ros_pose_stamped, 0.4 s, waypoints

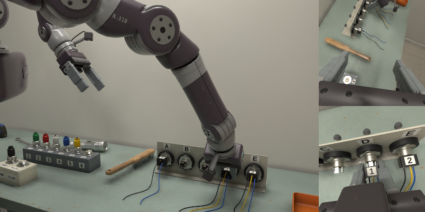R 657 -77 56, 48 40 -78, 64 -77 0, 29. L 339 196 298, 43 -48 -76, -67 -74 9, 94. Camera 134 -697 397, 43 88 -18, 90 -44 0
right_pose: {position: {x: 0.6567, y: -0.0772, z: 0.0564}, orientation: {x: -0.888, y: -0.318, z: -0.312, w: 0.114}}
right_gripper: {position: 0.0294}
left_pose: {position: {x: 0.3386, y: 0.1956, z: 0.2979}, orientation: {x: 0.881, y: -0.323, z: 0.305, w: 0.163}}
left_gripper: {position: 0.0940}

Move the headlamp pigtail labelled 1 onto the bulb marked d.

right_pose: {position: {x: 0.6628, y: -0.0737, z: 0.0573}, orientation: {x: -0.887, y: -0.318, z: -0.315, w: 0.113}}
right_gripper: {position: 0.0194}
left_pose: {position: {x: 0.3387, y: 0.1953, z: 0.2979}, orientation: {x: 0.881, y: -0.323, z: 0.305, w: 0.163}}
